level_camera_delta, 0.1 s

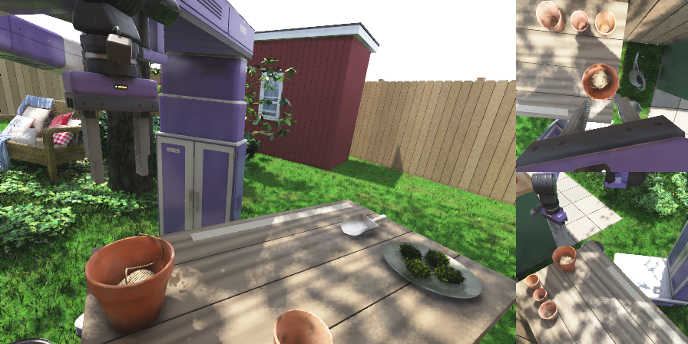R -210 133 370, 0 100 0, -65 0 -76, 55. Camera 415, 3 30 96, 100 -9 0

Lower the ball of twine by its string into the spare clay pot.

R498489504500500500500
